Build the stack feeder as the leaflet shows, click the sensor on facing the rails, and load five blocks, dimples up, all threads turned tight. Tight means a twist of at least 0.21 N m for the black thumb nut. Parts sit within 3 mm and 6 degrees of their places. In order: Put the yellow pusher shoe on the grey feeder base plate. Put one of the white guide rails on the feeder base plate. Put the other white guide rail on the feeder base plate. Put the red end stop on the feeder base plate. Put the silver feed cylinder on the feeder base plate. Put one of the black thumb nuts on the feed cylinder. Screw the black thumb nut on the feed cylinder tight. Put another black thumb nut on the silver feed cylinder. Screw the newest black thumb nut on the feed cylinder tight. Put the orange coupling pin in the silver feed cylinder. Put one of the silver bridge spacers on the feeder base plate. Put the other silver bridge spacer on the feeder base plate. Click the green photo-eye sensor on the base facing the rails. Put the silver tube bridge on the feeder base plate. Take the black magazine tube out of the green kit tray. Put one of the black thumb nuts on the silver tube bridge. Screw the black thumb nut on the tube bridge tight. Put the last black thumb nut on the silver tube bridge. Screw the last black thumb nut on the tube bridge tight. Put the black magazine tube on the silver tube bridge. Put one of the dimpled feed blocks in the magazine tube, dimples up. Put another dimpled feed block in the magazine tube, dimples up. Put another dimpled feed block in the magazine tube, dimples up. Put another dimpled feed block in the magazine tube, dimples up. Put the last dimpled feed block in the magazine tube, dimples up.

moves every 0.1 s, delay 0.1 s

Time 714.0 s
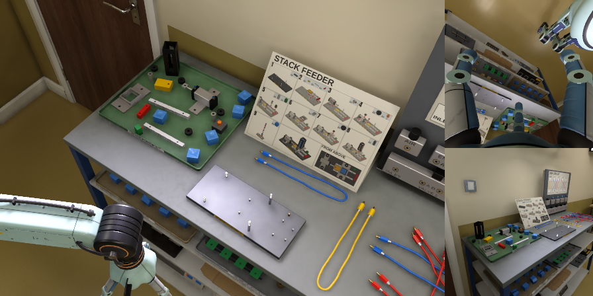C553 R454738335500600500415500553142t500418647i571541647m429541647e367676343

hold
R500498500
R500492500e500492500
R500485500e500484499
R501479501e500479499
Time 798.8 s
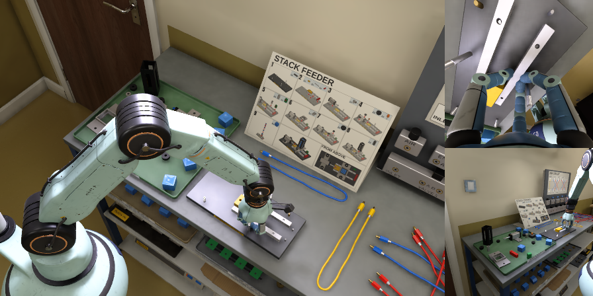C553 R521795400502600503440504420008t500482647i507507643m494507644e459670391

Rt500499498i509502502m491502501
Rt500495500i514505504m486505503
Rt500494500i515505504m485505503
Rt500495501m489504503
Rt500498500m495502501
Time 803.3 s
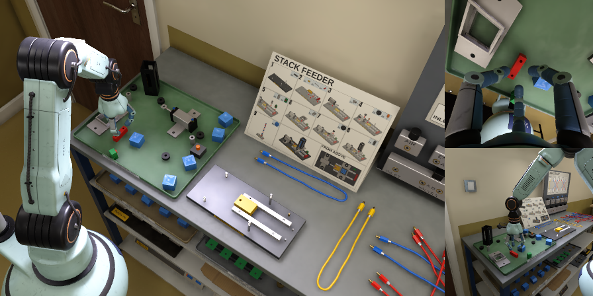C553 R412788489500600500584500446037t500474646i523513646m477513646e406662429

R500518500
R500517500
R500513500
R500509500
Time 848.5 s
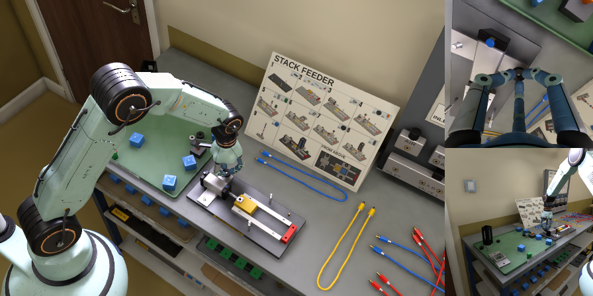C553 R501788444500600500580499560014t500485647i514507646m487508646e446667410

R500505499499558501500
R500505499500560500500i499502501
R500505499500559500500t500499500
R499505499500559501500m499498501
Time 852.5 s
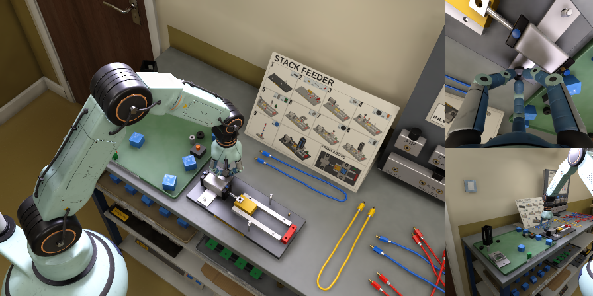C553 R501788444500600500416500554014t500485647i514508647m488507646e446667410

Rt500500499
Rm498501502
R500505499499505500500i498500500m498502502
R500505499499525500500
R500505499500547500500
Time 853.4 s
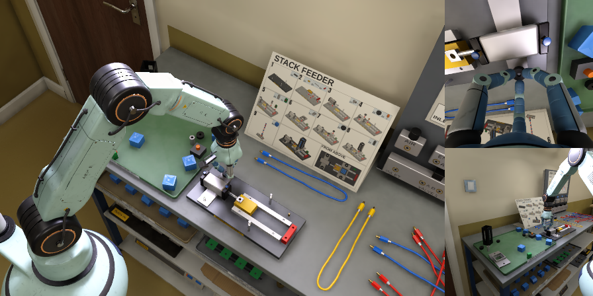C553 R502788444501600500491500600014t500485646i514507647m489508646e446667410

R499505499500559501500i497501499m494500503
R499505499500559501500
R499505499500558501500i500499499
R499505499500559501500i501499500m493501503
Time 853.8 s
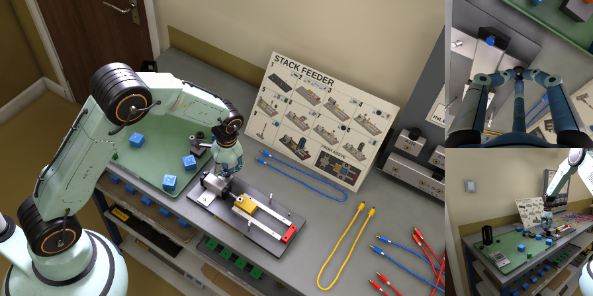C553 R502788444501600500572500570013t500485646i512509647m489507646e446667410

R499505499500559501500
R499505499500559501500m492501503
R498505500500559501500m492501504
R498505500501560501500m491501504
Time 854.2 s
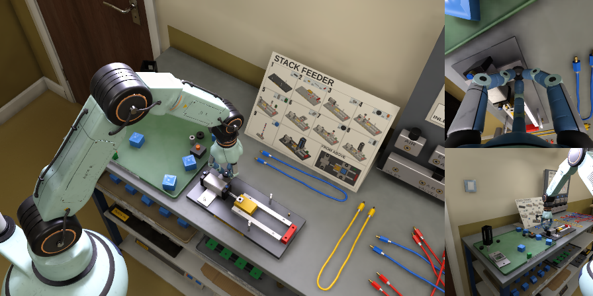C553 R502788444500600499597499478013t500485646i513508647m488507646e446667410

R499505500501558500500
R499505500500558500500m491501504
R499505500501560501500
R499505500501560501500
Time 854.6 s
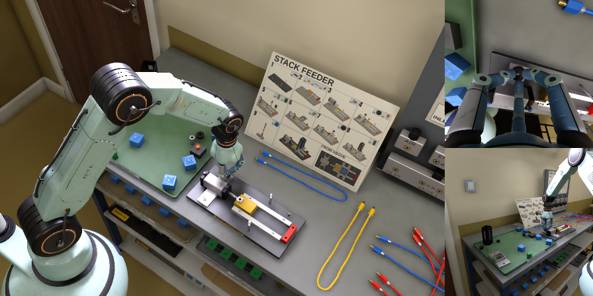C553 R502788444500600500545499411014t500485646i513508647m488508646e446667410

R499506500501559500500
R499506500500559500500m490501504
R499506501500559500500
R499505501500555500500
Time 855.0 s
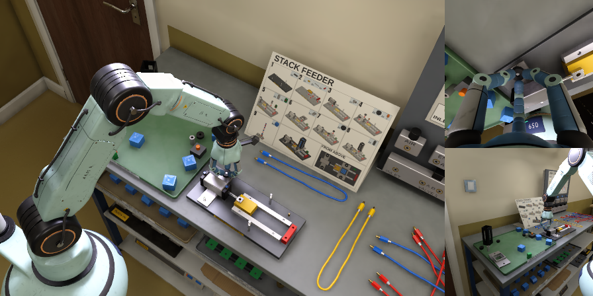C553 R501788443500600499470499405014t500485646i513508647m488507646e447667410

R500500501500534499500
R500495501500509499500
R499495501500479500500m493502503
R500497500500455500500m504500498
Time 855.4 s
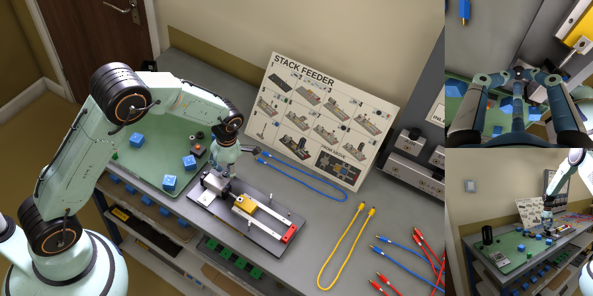C553 R501787444500600499440500420019t500485646i513508647m479508650e446667410

R501500500500444500500m507499497
R500500500500441500500m507499497
R500500500500443500500
R500500500500442500500
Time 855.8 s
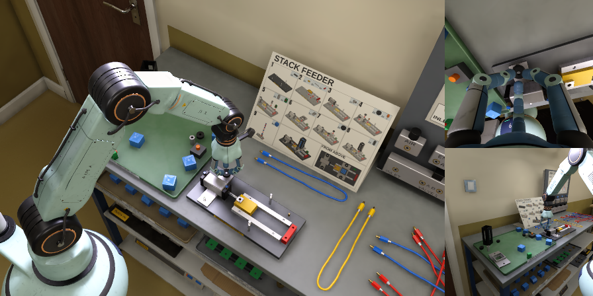C553 R501787444500600500519500402015t500485646i513508647m486508647e446666410

R500500499500441500500
R500500499500442500500
R500500500500442500500
R500501500499443500500
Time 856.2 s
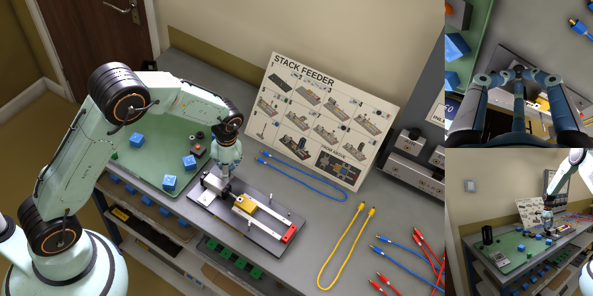C553 R501787444500600500588500453015t500485646i513508647m486508647e445666410

R500501500499442500500
R500500500500442500500
R500500500500442500500
R500500500499441500500
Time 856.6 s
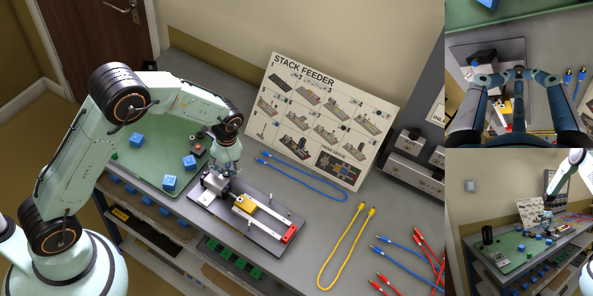C553 R501787444500600500588500548015t500485646i513508647m486508647e445666410

R500500500499442500500
R500500500500442500500
R500500500500442500500
R500500500499442500500
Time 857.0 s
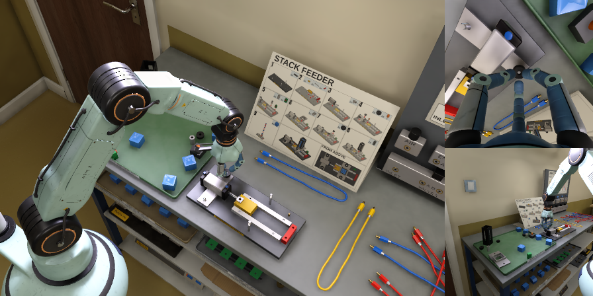C553 R501787444500600500517500598015t500485646i513508647m486508647e445666410

R500500500499443500500
R500501500500442500500
R500500500500442500500
R500501500500447500500
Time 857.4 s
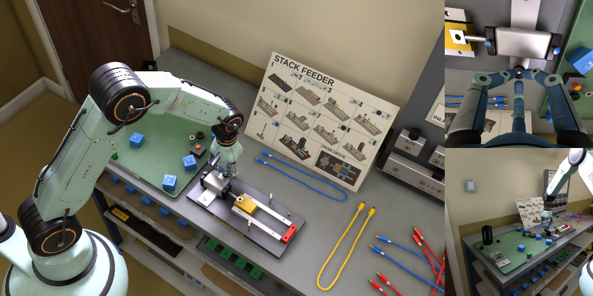C553 R501787444500600500435500576015t500485646i513508647m486508647e446666410

R500506500500467500500
R500510500500489500500
R500508500
hold
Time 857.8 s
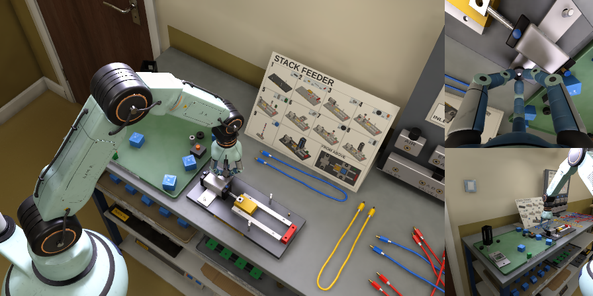C553 R501789444500600501415500553014t500485646i514508647m488507646e446667410

hold
R500505499499525500500
R499505499499550500500m499500502
R499505499500558501500m498499502
R500505499500559501500i499501500m497499502
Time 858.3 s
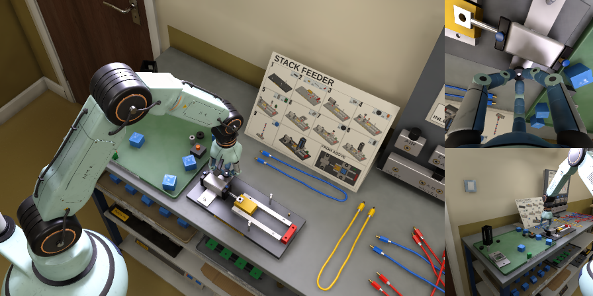C553 R501789444501600500440500580014t500485646i514507647m489509645e446667410

R500505498499560501500
R499505498499559501500m496499503
R499505499500559501500m495499503
R499505499500559501500i499500500m495498503
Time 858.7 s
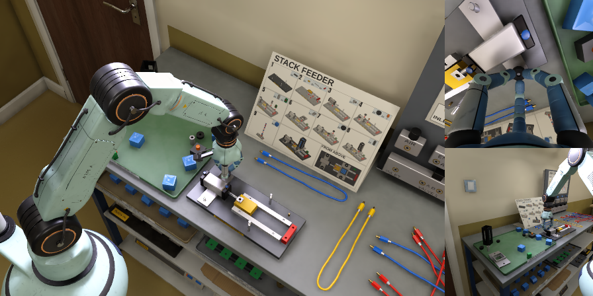C553 R502789444501600500533500594014t500485646i513508647m489508646e446667410

R499505498500560501500m494499503
R499505499500559501500m493499503
R498505499500560501500i501500500
R498505499500558501500
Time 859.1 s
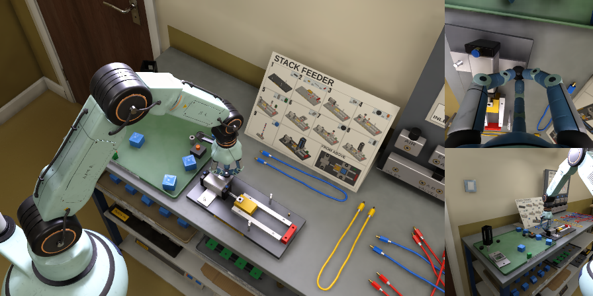C553 R502789444501600500590499543013t500485646i513508647m489508646e446667410

R498505499501558501500m492499504
R498505500501560501500
R499505500501560501500m491499504
R499506500501560501500
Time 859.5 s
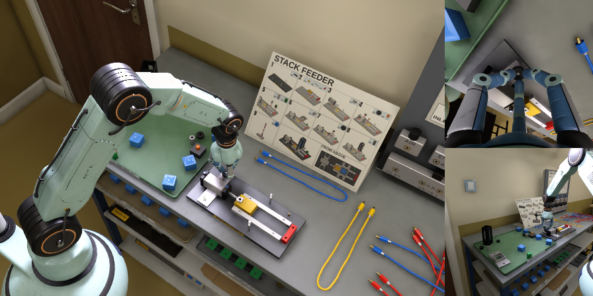C553 R502789444501600500591499459014t500485646i514508647m489507646e446667410

R498506500501559501500i499500500
R498506501500559501500m491500504
R499506501500560501500m490500503
R499506501501560500500
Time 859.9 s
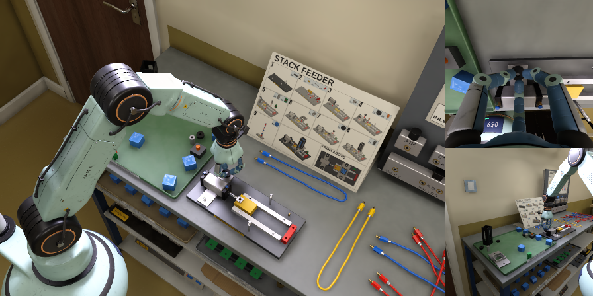C553 R502788443500600499526499403013t500485646i513508647m489507647e447667410

R499506501501559499500m490500503
R499505501500555499500
R500500501500535500500m489500504
R500495501500509500500
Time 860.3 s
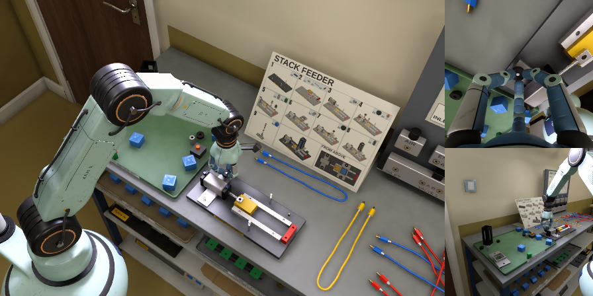C553 R501789443500600500444500417014t500485646i513508647m488507646e446667410

R500495501500479500500m497501501
R500497500500454500500m506500498
R500499500500444500500m508500498
R500500500500443500500m506500498
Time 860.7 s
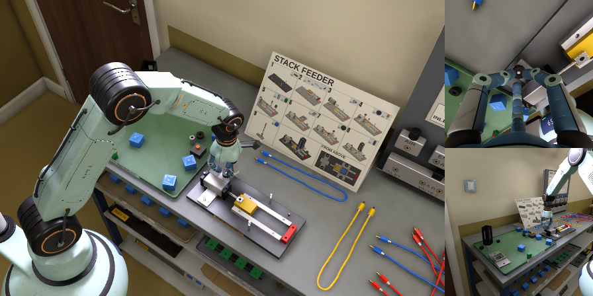C553 R501787444500600499466499406018t500485646i513508647m481508649e446667410

R500500500500442500500
R500500500500442500500
R500500500500442500500
R500500499500442500500
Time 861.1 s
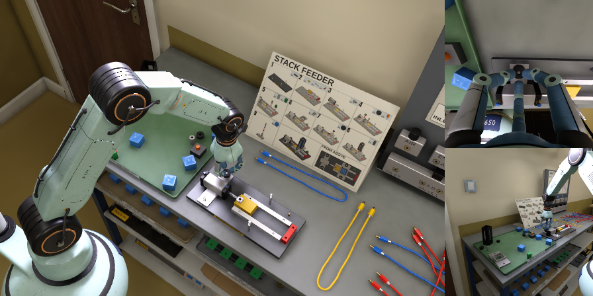C553 R501787444500600500561500421015t500485646i513508647m487508647e446666410

R500500499500443500500
R500500500500443500500
R500501500500442500500
R500501500499441500500
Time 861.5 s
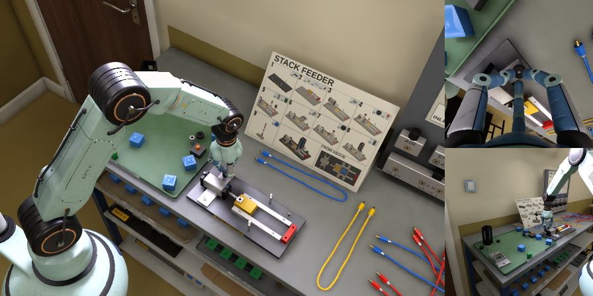C553 R501787444500600500600500495015t500485646i513508647m487508647e446666410

R500500500499442500500
R500500500500442500500
R500500500500441500500
R500500500500442500500
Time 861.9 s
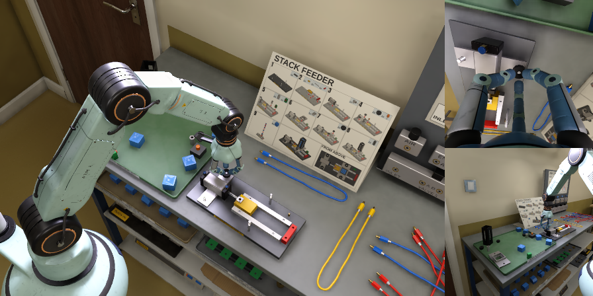C553 R501787444500600500574500567015t500485646i513508647m487508647e446666410

R500500500499442500500
R500500500499443500500
R500500500500442500500
R500500500500442500500
